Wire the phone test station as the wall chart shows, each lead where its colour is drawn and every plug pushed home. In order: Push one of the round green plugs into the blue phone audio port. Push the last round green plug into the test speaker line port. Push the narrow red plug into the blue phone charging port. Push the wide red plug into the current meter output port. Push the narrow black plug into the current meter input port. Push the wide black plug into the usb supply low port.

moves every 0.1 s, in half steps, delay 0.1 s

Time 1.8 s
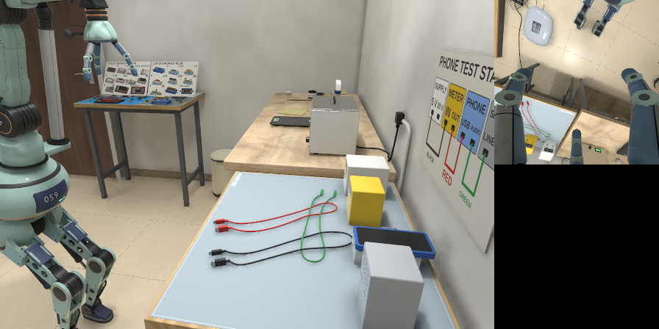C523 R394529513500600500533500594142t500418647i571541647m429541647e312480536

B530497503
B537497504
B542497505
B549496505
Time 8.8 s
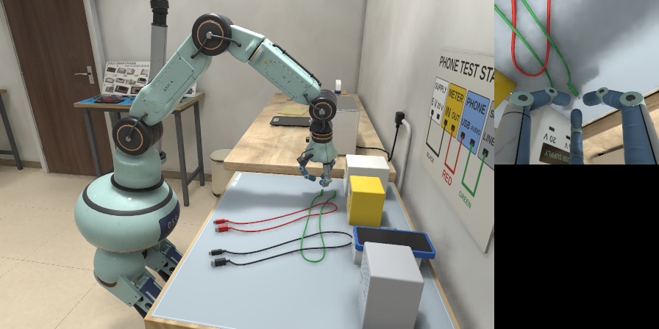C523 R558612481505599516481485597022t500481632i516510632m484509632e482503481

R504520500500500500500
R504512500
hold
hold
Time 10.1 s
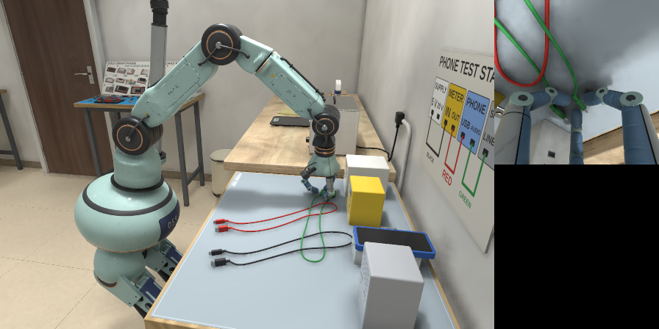C523 R560622480505598516480485597022t500481632i516510632m484509632e488509480

hold
hold
R500502500
R500504500t500499501
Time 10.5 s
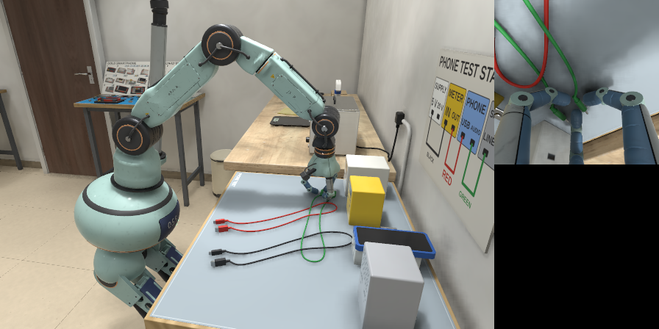C523 R560623480506598516480485597022t500481632i516510632m484509632e488509480

R500504500
R500506502
R500500500
hold
hold
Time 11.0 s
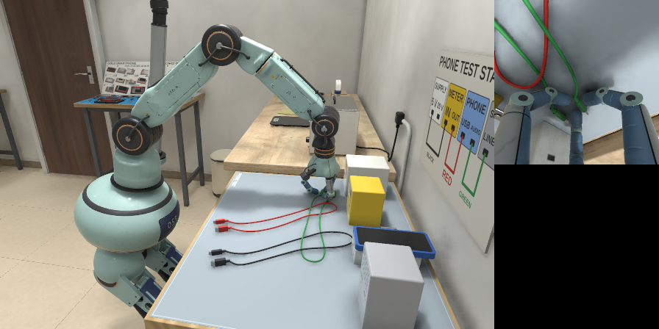C523 R560623480506599516480485597022t500481633i516510632m484509632e488509480

hold
hold
hold
R500502502t500505500i496497500m504498500
R500502502500502500500
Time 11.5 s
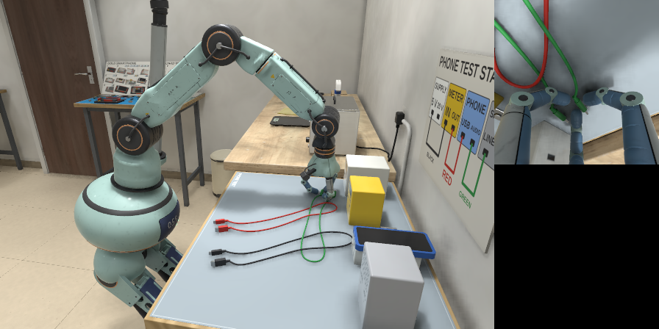C523 R560623480506599516480485597022t500481633i516510632m484509632e488509480

Rt500505500i496497500m504498500
Rt500505500i496498500m505498500
R500502500t500504500i496498500m504498500
R500502500t500504500i499500500m501500500
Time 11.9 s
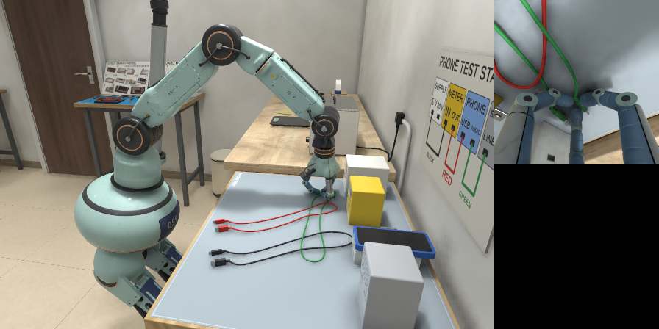C523 R560623481506599516481485597012t500487633i512507633m488507633e488509481

Rt500505500
Rt500505499
Rt500505499
Rt500505500
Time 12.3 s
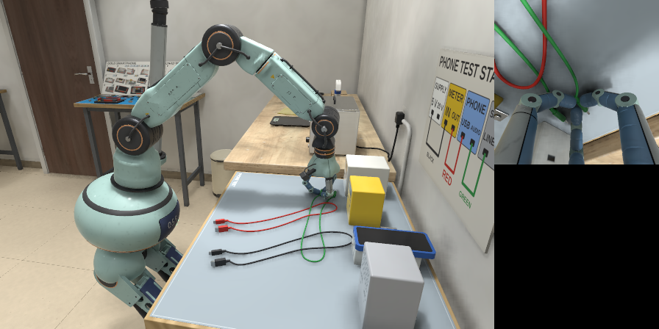C523 R560623481506599516481485597008t500491633i512508633m488506633e488509480

Rt500505500
Rt500506500
Rt500502498i498498498m502499499
Rt500503497i495495496m504497497
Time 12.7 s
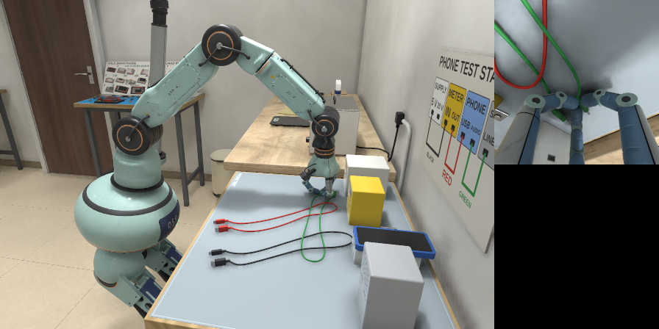C523 R560623480506599516481485597006t500495634i512509633m489507633e488509480

R500498502i494494496m505497497
R500492500t500504497
R500484500t500503498i495495497
R500478500
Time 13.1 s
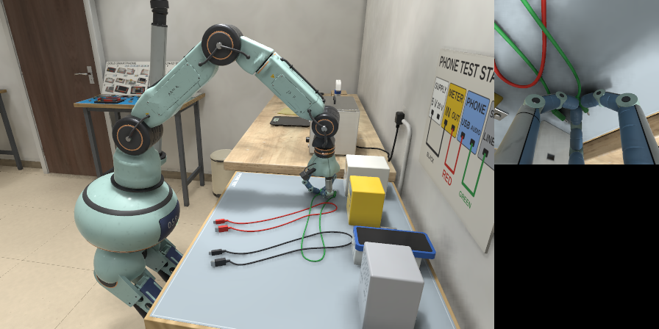C523 R560622481506599516481485597005t500495633i512509633m491505632e488509481

R500474500
R500474500t500503497
R500480500t500503498
R500486500
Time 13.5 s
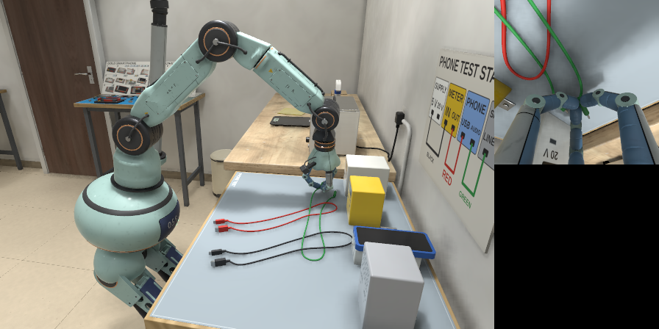C523 R560617481506599516481485597004t500495633i512507633m491504632e486506481

R500494500
hold
hold
R500502500
R500506500
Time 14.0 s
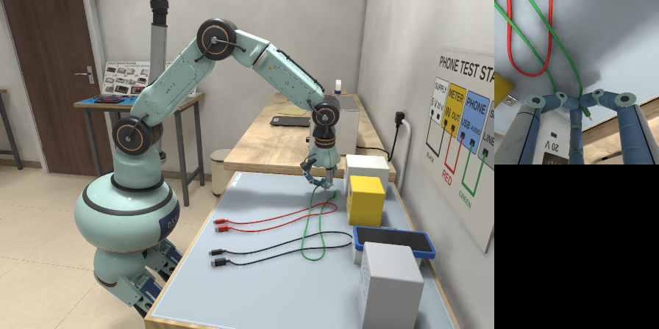C523 R560615481506599516481485597003t500495633i512507633m491504632e485506481

R500510500
R500510500
R500510500
R500510500
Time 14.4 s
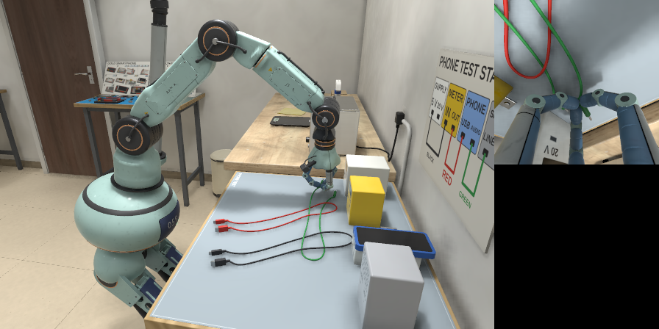C523 R560617481506599516481485597003t500495633i512507633m491504632e486506481

R500510500
R500510500
R500512500
R500512500
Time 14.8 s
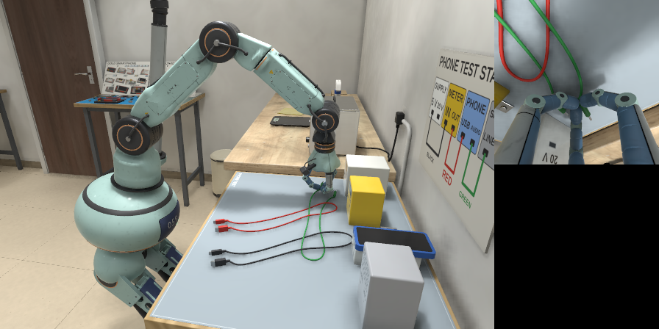C523 R560619481506599516481485597003t500495633i512507633m491504632e487507481

R500510500
R500510500
R500510500
R500510500
